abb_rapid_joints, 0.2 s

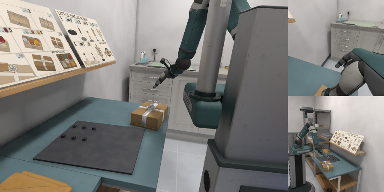R joints -33 31 133 -35 52, 479 311 193, 8 61 -78, 99 -11 1, 44, tips 15 6 125, 15 87 126, 6 44 74. Torso joints 680. Base. Camera -557 317 439, 95 6 -30, 8 -100 6
MoveAbsJ [-32.6,30.8,132.6,-35.0,52.3], vmax, fine, tool0;
g_MoveTo 44.0;
Set_thumb [14.9,6.5,124.7];
Set_index [14.9,87.2,125.5];
Set_middle [6.1,43.8,74.2];
Set_torso [679.9];
Set_base [0.0,0.0,0.0];

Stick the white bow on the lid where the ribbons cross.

Stop;
